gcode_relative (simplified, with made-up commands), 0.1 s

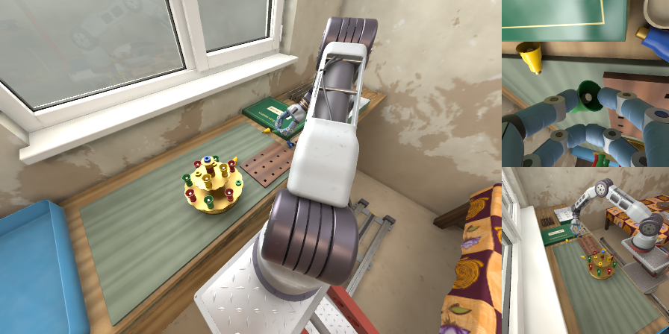R 682 -459 86, 34 59 -74, -94 19 -28, 16, tips 19 -12 145, 18 20 148, -18 5 142, -18 -5 142. Base. Head -43 49. Camera 260 137 617, 48 -45 -76, -68 -73 0

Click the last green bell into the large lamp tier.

G91 G1 X-4.2 Y10.7 Z14.0 A-3.0 B1.2 C5.8 S1.7
M100 (thumb) 0.3 2.2 -1.1
M100 (index) 0.0 -2.8 -2.9
M100 (middle) 0.0 -2.8 -2.3
M100 (ring) 0.0 2.4 -1.8
